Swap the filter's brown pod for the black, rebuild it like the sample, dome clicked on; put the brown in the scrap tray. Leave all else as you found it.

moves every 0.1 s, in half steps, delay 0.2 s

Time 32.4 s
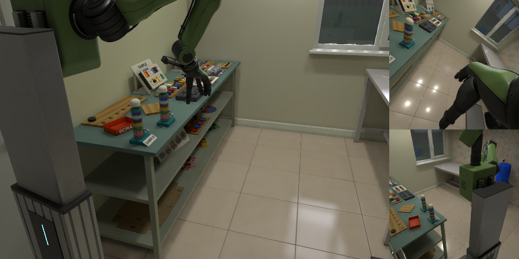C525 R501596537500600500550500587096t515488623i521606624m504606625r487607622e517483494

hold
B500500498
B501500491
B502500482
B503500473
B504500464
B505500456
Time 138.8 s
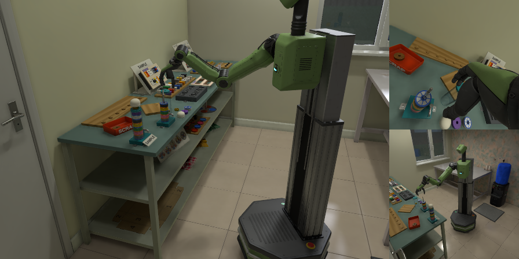C525 R461626688500600500425500566067t515506625i524587626m506588626r490540566e542617675

R541530569500536500500
R538538568499536498500
R536546564499536498500
R538556563500536500500
R538564563502534499500
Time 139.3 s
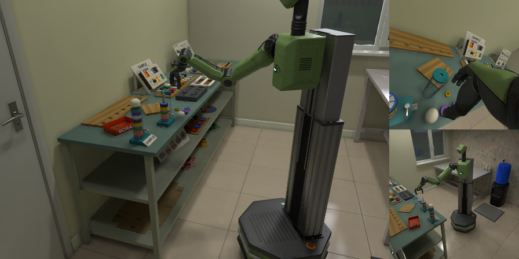C525 R472636708500600499455501589067t515506625i524587626m506588626r490540566e551618687

R536572560502532499500
R535578558500530500500
R534582557500528500500
R533584555500526500500
R531582551501520502500
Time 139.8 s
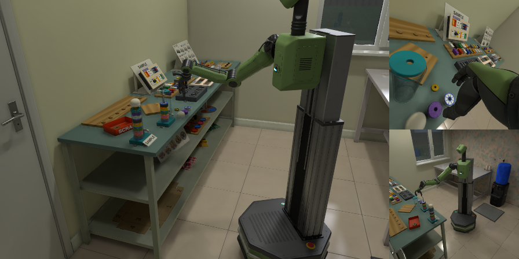C525 R480653722500600500480500598067t515506625i524587626m506588626r490540566e558620692

R527576545501514502500
R520560530
R510540513500498500500
R504518502
hold
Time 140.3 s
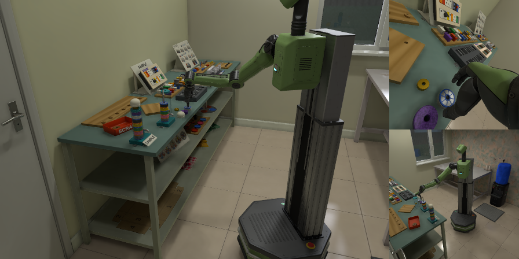C525 R487672733500600500493500600067t515506625i524587626m506588626r490540566e562623693

hold
hold
R500500500
R500508500500498500500t500503500i500496500m500495500
R500520500500494500500
R499530498500490500500t500503500i500496500m500495500
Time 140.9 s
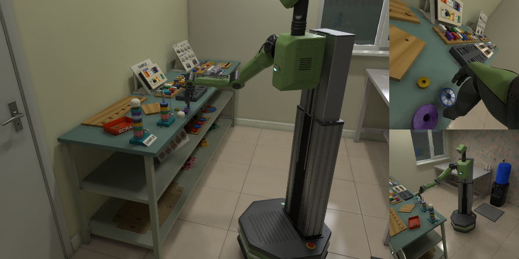C525 R487674734500600500492500600067t515506625i524587626m506588626r490540566e563623693

R500532500500488500500t500503500i500495500m500495500
R502526499500492500500t500503500i500495500m500495500
Rt500503500i500495500m500494500
Rt500503500i500495500m500494500
Rt500504500i500495500m500494500
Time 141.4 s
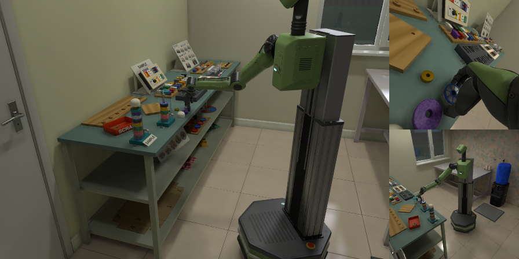C525 R487681734500600500484500599054t515510625i524579626m506579626r490540566e564625692

Rt500504500i500494500m500494500
Rt500504500i500494500m500494500
Rt500499500i500494500m500499500
Rt500505499i499498499m500498499
Rt500510499i499498499m500497498r500500498
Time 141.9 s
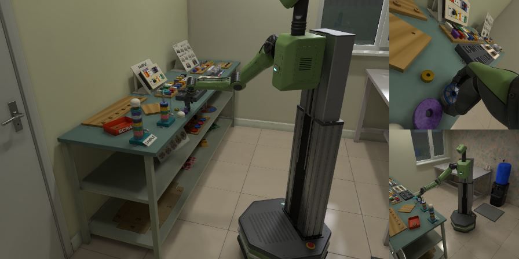C525 R487681734500600500484500599044t515513625i524573626m506572626r490540566e564625692

Rt501515498i499497499m500495498r500500497
Ri499495499
Ri499493499m500493498r500500497
Rr500500497
hold
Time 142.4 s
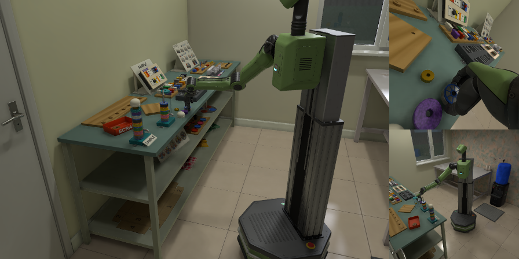C525 R487681734500600500484500599042t515515624i524573625m506572625r490540563e564625692

Rr500500497
R500492500500502500500
R499478498500506500500r500501497
R494454494500508500500
R491428485500510500500
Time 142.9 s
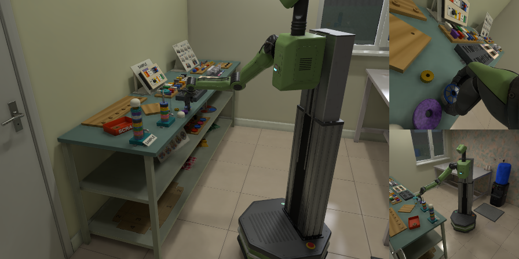C525 R487680734500600500486500599042t515515624i524572625m506571625r490540559e564625692

R484414470500502500500r500501498
R475412454500490500500
R469418444500478500500
R463420438500470500500r500501499
R462424437499468498500
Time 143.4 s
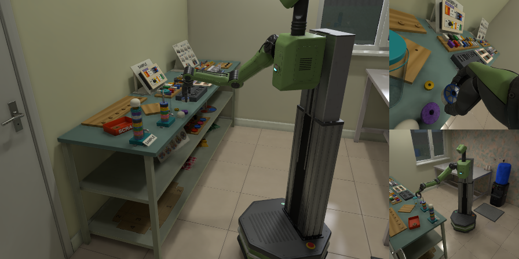C525 R482658724500600500482500598042t515515624i524572625m506571625r490542556e560622693

R461424435499466498500
R463426434500464500500
R463428434500464500500
R460430433500464500500
R460432433500464500500
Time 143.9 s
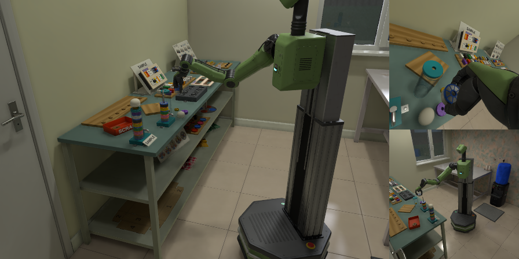C525 R472638707500600500452500588042t515515624i524572625m506571625r490543555e552620687

R459434431500464500500
R461438430500464500500
R460448429500466500500
R460464429498466501500
R459482431500468500500
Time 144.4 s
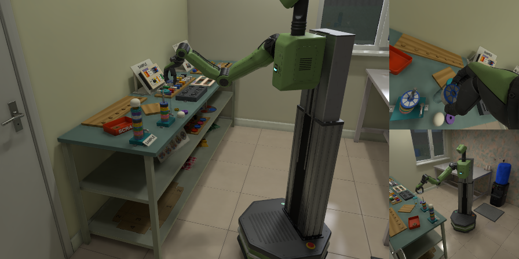C525 R463622691500600500428500570042t515515624i524572625m506571625r490543555e543615679

R461502435500472500500
R470518450500480500500
R485528472500488500500
R495524487
R498514497
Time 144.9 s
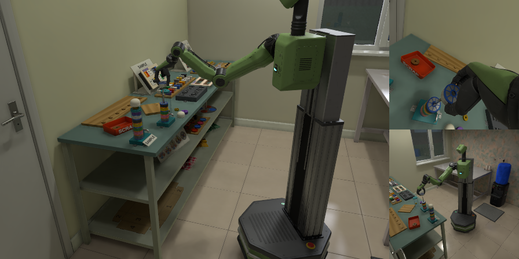C525 R453622676501600500413500549042t515515624i524572625m506571625r490543555e537614667

hold
hold
hold
R502508499
R503516501
R500522500
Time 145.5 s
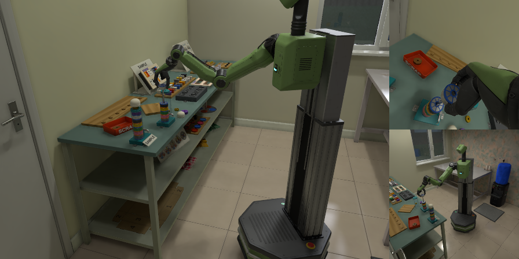C525 R453624675500600500413500549042t515515624i524572625m506571625r490543555e537614667

R500524500
R500526500
R500526500
R500534500
R502546499
